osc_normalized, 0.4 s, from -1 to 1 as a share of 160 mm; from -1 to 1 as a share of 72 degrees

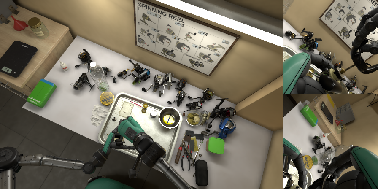R 526 25 272, 41 12 -90, 16 97 20, 0, tips 15 40 124, 24 55 125, 7 53 125, -10 43 56, -22 42 51. L 502 12 174, 50 -85 -16, -87 -50 -2, 84, tips 14 5 125, 24 -91 126, 6 -97 126, -10 -43 56, -22 -42 51. Base. Camera 399 -78 1039, 34 12 -93, 35 -94 0

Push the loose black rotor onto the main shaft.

[0.002, 0.005, -0.046, 0.004, 0.009, -0.003, 0.99, 0.000, 0.000, 0.000, 0.000, 0.000, 0.000, 0.000, 0.000, 0.000, 0.000, 0.000, 0.000, 0.000, 0.000, 0.000, 0.000, 0.000, 0.000, 0.000, 0.000, 0.000, -0.44, 0.000, 0.000, 0.000, 0.000, 0.000, 0.000, 0.000, 0.000, 0.000, 0.000, 0.000, 0.000, 0.000, 0.000, 0.000, 0.000, 0.000, 0.000]
